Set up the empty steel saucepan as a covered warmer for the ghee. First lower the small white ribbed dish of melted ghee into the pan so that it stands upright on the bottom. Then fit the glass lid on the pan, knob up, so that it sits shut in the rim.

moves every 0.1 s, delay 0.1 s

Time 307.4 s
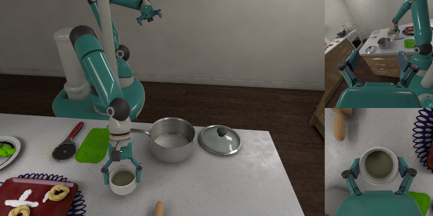C536 R470650362503588453400500492088e433563442 L486576551517510402406532487096e405562608

R525474527500492500500
R528475530500491500500
R529476531500491500500
R529476531500491500500
R529476531501491500500
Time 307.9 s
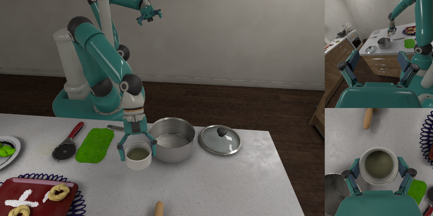C536 R483636376510588454402499478088e430558450 L487576551517510402406532487096e405562608

R529476530501491499500
R530476530500491499500
R530476531500491500500
R530477531500490500500
R529480530500490500500
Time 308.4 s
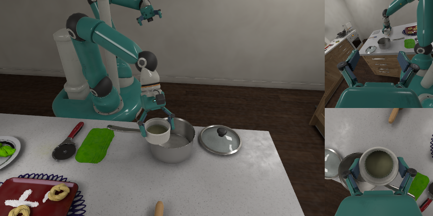C536 R499624393517588456407499462088e429557454 L487576551517510402406532486096e405562608

R526489527501491500500
R523499524501492499500
R518512518500493499500
R512522512500494500500
R506524507500496500500
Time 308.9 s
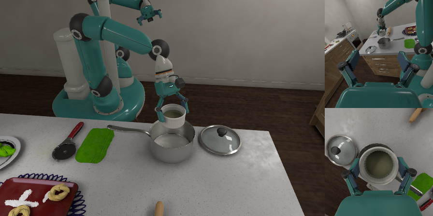C536 R512621406524588459415499448088e432557453 L487576551517510402406532487096e405562608

R502519503500497500500
R500512502
R500506501
hold
hold
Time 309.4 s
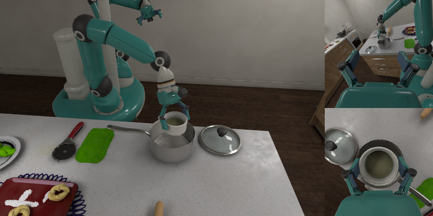C536 R514631408526588461417499444088e434558452 L487576551517510402406532487096e405562608

R499498500
hold
hold
hold
R500505500
